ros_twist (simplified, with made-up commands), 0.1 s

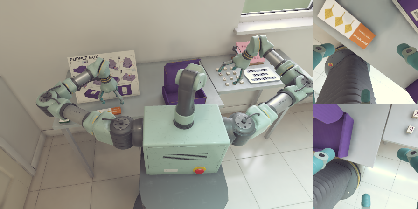R 529 -348 1021, 24 29 -93, -12 -94 -33, 110, tips 0 -63 146, 55 32 147, -55 32 147. L 433 335 939, 9 -9 -99, 98 -16 11, 110, tips 0 63 147, 55 -31 147, -54 -31 147. Base. Camera -392 91 1724, 70 0 -72, -2 -100 -2

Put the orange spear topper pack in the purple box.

right_twist: {linear: {x: 0.000, y: 0.000, z: 0.000}, angular: {x: 0.00, y: 0.00, z: 0.00}}
right_gripper: {position: 0.110}
right_thumb: {thumb_x: 0.000, thumb_y: 0.000, thumb_z: 0.000}
right_index: {index_x: 0.000, index_y: 0.000, index_z: 0.000}
right_middle: {middle_x: 0.000, middle_y: 0.000, middle_z: 0.000}
left_twist: {linear: {x: -0.015, y: 0.135, z: -0.122}, angular: {x: 0.20, y: 0.28, z: 0.92}}
left_gripper: {position: 0.110}
left_thumb: {thumb_x: 0.000, thumb_y: 0.000, thumb_z: 0.000}
left_index: {index_x: 0.000, index_y: 0.000, index_z: 0.000}
left_middle: {middle_x: 0.000, middle_y: 0.000, middle_z: 0.000}
cmd_vel: {linear: {x: 0.000, y: 0.000}, angular: {z: 0.00}}
